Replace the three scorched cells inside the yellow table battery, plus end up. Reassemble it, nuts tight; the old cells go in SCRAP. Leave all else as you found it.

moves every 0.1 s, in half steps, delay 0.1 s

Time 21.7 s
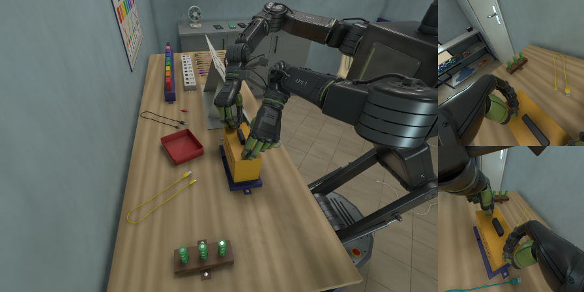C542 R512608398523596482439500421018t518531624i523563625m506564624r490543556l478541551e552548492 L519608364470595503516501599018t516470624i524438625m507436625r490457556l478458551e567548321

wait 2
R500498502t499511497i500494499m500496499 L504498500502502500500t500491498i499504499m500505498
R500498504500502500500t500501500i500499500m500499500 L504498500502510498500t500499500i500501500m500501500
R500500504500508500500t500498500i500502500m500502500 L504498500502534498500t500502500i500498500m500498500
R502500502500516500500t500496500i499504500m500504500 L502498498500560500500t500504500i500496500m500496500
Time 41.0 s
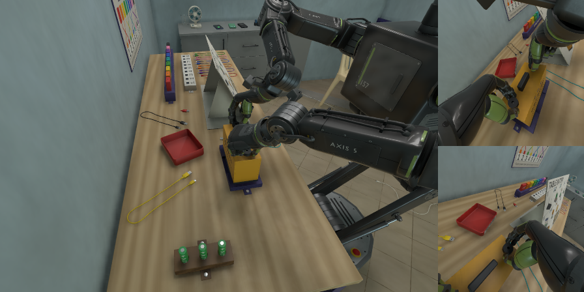C542 R513607398476596483442500581022t515529624i523564626m506567625r490540564l478540558e545539458 L518608364515595526586500449020t515471624i524437626m506435625r490459565l479461559e588547290

R498500504498434500500t500507498m500496499 L502498502498478502500t503473489i498516494m499515493e502474504
R496500504498408500500t501509497i500493498m500498499e517490597 L504496500500466502500m499514494r500500497l501499497
R496498504496400502500t501510497i500492498r500501499 L504498500500456500500t503476492i498513496m500512496r500500497
R498498504496406502500t501512497i499492498m500498500l501501499e525510598 L504498500500450498500t502484495i498510497m500509497l500500498e500484504
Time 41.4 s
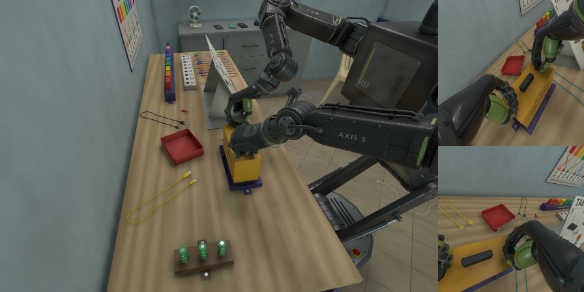C542 R513608398490596473406500534019t515530624i524564625m506564624r490541563l478539557e548537476 L518608364508596528596500470017t515469623i524438625m505436625r490459561l479460556e589540290

R498498502498412502500t501512497i498491498m500497500r500501498l501501498 L506498499500446498500t502486496i498509497m501508497r500500497l500500498
R498498500498420502500t501513497m500496500e524508560 L506498499500440500500t502487496i498508497m500508497l500500498
R498498498498424500500t502514496i499489497m500496499e520494538 L506498499500432500500t502489497i498507498m500507498r500499497l500499498
R500498498498430500500t502515496i499489497r500500499l500500499 L506498501502426500500t502487496m500508497l500499498
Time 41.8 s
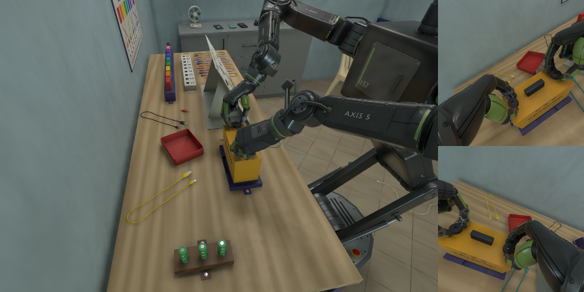C542 R513608398506596472402500480018t515530624i524564626m506563624r490541561l479540555e552538488 L519608364498596529600500507018t515470624i524438625m506436625r490459559l479460553e588539291

R500498498498438500500t502516495m500495498r500500498l500501498e507496511 L506498501502420500500t501485496i498509497
R498498498498444502500t502517495i498488496r500501497 L506498501500416500500r499499499l500499499
R498498498496448502500l500501498 L506498503500406500500l500499499
R500498498496452502500t502516495i498489496r500501498l500501498 L505498506500394500500r499499499
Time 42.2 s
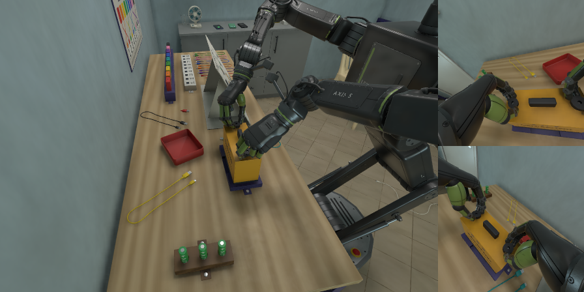C542 R512608398519596478423501436018t515530624i525564626m507563624r490542558l479541553e554540492 L519608364479596521572500569018t515470624i524438625m506436625r490458557l478458551e577539305

R500498498498462502500t502515496i498490497m499496499r499501498 L505498506500400498500e445508597
R502498500500472502500t502514496 L505500506500414498500
R502498498500484500500m500497499l500500499 L506500503500444500500
R502498498500494500500 L506498501500476500500
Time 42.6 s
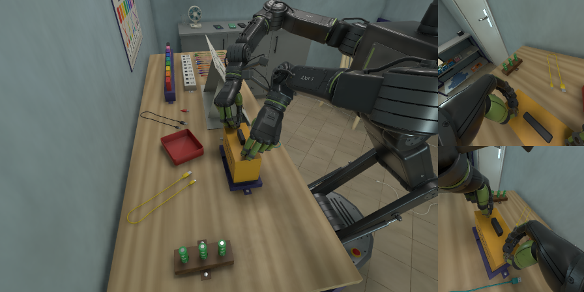C542 R512608398524595482438500421018t515530624i524564626m506562624r490543556l478542551e552547492 L519608364471595505519501598018t514470624i524438625m506435625r490458556l478458551e568541321

Rt502513496 L504498500t503486496m499509497
Ri498490497m500498499
R504498500
Rt501514496m500497499
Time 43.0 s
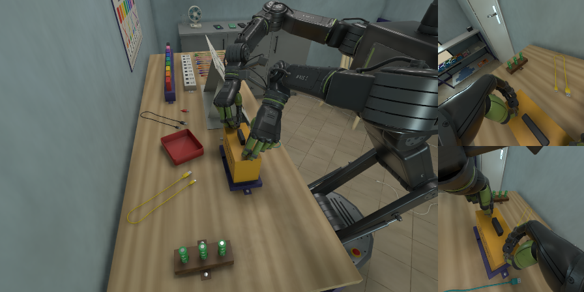C542 R512608398523596482439500421018t515530624i524564626m506563624r489543556l478542551e552547492 L519608364471596504516501599018t515470624i524437625m505436625r490458556l478458551e568542322

Rt501509498i499493498m500498499 Lt501490497i499506498m500505498
Rt500502500i500498500m500499500 L502498500502504498500t500498500i500501500m500501500
R504498500500502500500t500498500i500501500m500501500 L502498500502514500500t500502500i500499500m500498500
R504498500500510500500t500496500i500503500m500503500 L502498498500538500500t500504500i500497500m500497500e515488468
R504498500500520500500t500494500i500506500m500506500r500500501l500500501 L502500496500564500500t500506500i500494500m500495500r500500501l500500501
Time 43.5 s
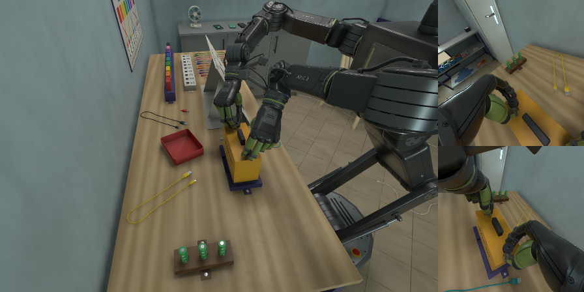C542 R512608398523596482438500421021t515529624i524566626m506564625r489543556l478542551e553547492 L519608364471596506520500598021t515471624i524436626m505434626r490458556l478458551e568541321

R504496500500530500500i500505499m500507500r500498503l500498504 L499498494500590500500i500494500m500495500r500500503l501502503e545490416
R504498498502540500500r500499503l500499503 L499498492500602500500m501497500r500501503l501503504
R506498497502548498500i500500499m500501501r500498506l501498505e503472492 L499498492500596502500i500499500r500502507l500501504e558502410
R506498499502550498500i500499500l501500503e500498498 L499498494502586502500l500501503e554506427
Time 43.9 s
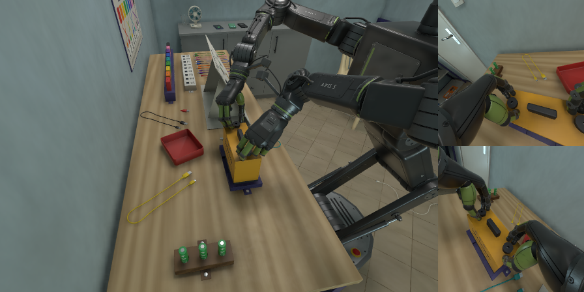C542 R512608399519596477423500436032t515524624i524571625m506571624r490541559l478540554e554540492 L519608364480596520572500569032t515477624i524430626m506429625r490458559l479460554e577539305

R504500502502556498500r500500503l500500503 L498496498500580500500r500500504
R504500504502566500500r500500502l500500502 L496498498500578500500r500500502l501500502
R506500501502572500500r500500502 L498498498502574500500r500500502l501500502e528492475
R506500499502580498500 L498498498502566500500
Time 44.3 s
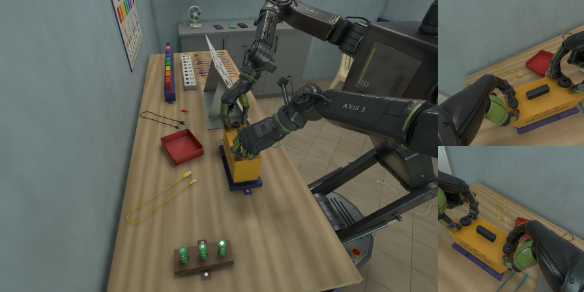C542 R513608398508596472404500473032t515523624i524570625m507570625r490541564l478540558e553539490 L519608364496596528599500515032t515477624i524430626m506429625r490460564l478461557e586541292

R506500499502584498500r500500501l501500501 L498498498500558500500l500500502
R508502499502594498500 L496498498500554502500
R508502497504604498500m499501500e472496388 L496496500502550502500
R508502495504602498500l500499501e477502384 L498496502502542502500
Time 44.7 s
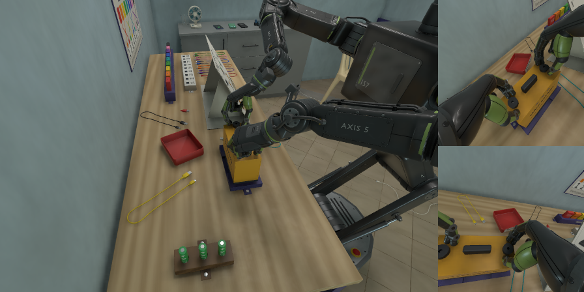C542 R512607398490595471406500534032t515523624i524570625m507570625r490540565l479540559e548538477 L518608364509596527595500470032t515477624i524430626m506429625r490460566l478461560e589540290

R508500495504592498500e485512399 L502498502500532500500
R508498497502568498500e492514430 L502498502500520500500
R506498499502532498500m501500500e497508464
hold
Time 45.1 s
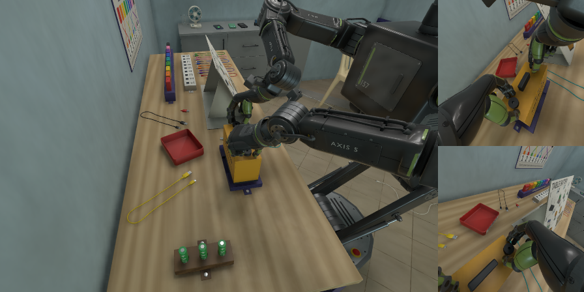C542 R513607397475595484448500586032t515523624i524570625m506571625r490540566l478539560e545540456 L518608364516595526585500448032t515477624i524430626m506429625r490460566l478461560e587547290

hold
R502498502500500500500
hold
hold
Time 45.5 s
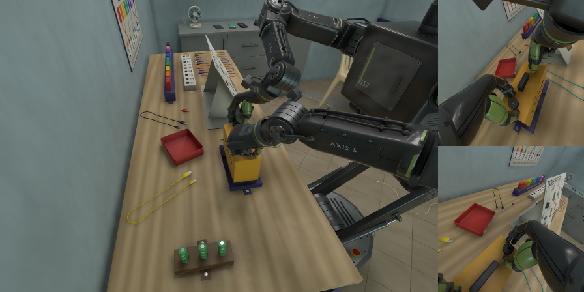C542 R513607398475596485449500586032t515523624i524570625m507571625r490540566l478539560e545540455 L518608364515595525585500448032t515477624i524430626m506429625r490460566l478461560e587547290

Rt500505500i500495500m500495500 L502498500t500495500i500506500m500505500
hold
R502498502500498500500t500505500i500495500m500498500 L504498502i500507500m500505500
R502500502498496500500t500500499i500498500 Lt500496500m500505500
